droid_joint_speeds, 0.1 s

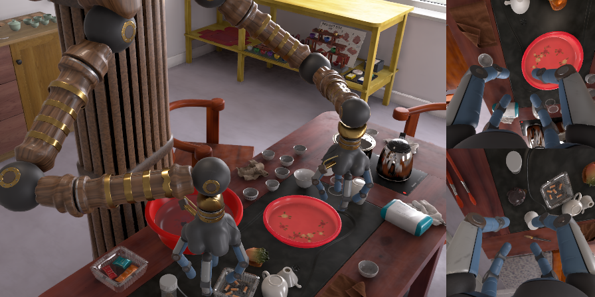R joints 90 58 -99 122 58 -99 9, 493 -431 228, 0 0 -100, 92 39 0, 71, tips 0 -46 179, 45 0 179, 0 45 179, -45 0 179. L joints 32 53 -83 97 54 -99 85, 649 63 203, 0 0 -100, -90 -43 0, 72, tips 0 46 179, 46 0 179, 0 -46 179, -46 0 179. Torso joints 480. Base. Camera 937 -1172 1108, -42 74 -52, 87 50 2

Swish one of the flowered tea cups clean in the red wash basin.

[0.00, 0.00, 0.00, 0.01, 0.00, 0.00, 0.00, 0.63, 0.000, 0.000, 0.000, 0.000, 0.000, 0.000, 0.000, 0.000, 0.000, 0.000, 0.000, 0.000, -0.37, 0.00, 0.10, -0.69, -0.07, 0.34, -0.24, 0.63, 0.000, 0.000, 0.000, 0.000, 0.000, 0.000, 0.000, 0.000, 0.000, 0.000, 0.000, 0.000, 0.000, 0.000, 0.000, 0.00]
